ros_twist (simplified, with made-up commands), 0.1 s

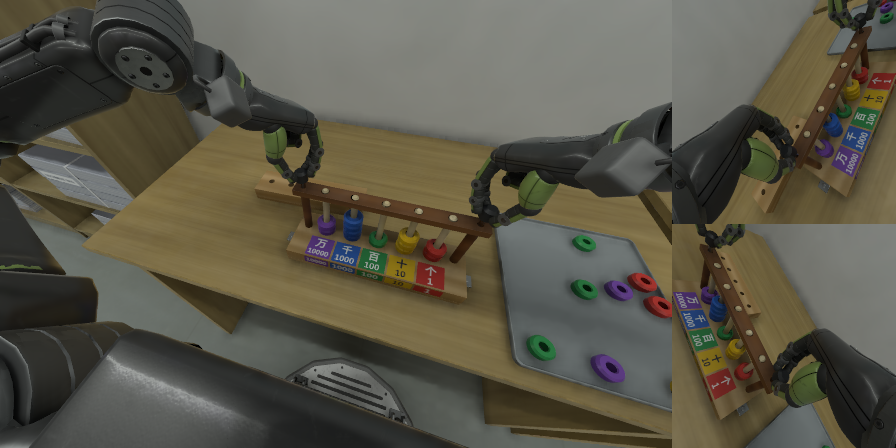R 371 -120 972, 4 1 -100, 82 58 4, 13, tips 15 31 124, 24 57 125, 6 61 125, -10 43 56, -22 42 51. L 371 166 974, 3 -5 -100, -82 57 -6, 14, tips 14 -32 124, 23 -61 125, 6 -62 124, -10 -43 56, -22 -42 51. Base. Camera 93 22 1224, 60 18 -78, 29 -96 0

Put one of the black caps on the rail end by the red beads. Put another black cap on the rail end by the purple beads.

right_twist: {linear: {x: 0.000, y: -0.001, z: -0.026}, angular: {x: 0.00, y: 0.00, z: 0.00}}
right_gripper: {position: 0.000}
right_thumb: {thumb_x: 0.000, thumb_y: 0.000, thumb_z: 0.000}
right_index: {index_x: 0.000, index_y: 0.000, index_z: 0.000}
right_middle: {middle_x: 0.000, middle_y: 0.000, middle_z: 0.000}
right_ring: {ring_x: 0.000, ring_y: 0.000, ring_z: 0.000}
right_little: {little_x: 0.000, little_y: 0.000, little_z: 0.000}
left_twist: {linear: {x: 0.000, y: 0.001, z: -0.023}, angular: {x: 0.00, y: 0.00, z: 0.00}}
left_gripper: {position: 0.000}
left_thumb: {thumb_x: 0.000, thumb_y: 0.000, thumb_z: 0.000}
left_index: {index_x: 0.000, index_y: 0.000, index_z: 0.000}
left_middle: {middle_x: 0.000, middle_y: 0.000, middle_z: 0.000}
left_ring: {ring_x: 0.000, ring_y: 0.000, ring_z: 0.000}
left_little: {little_x: 0.000, little_y: 0.000, little_z: 0.000}
cmd_vel: {linear: {x: 0.000, y: 0.000}, angular: {z: 0.00}}
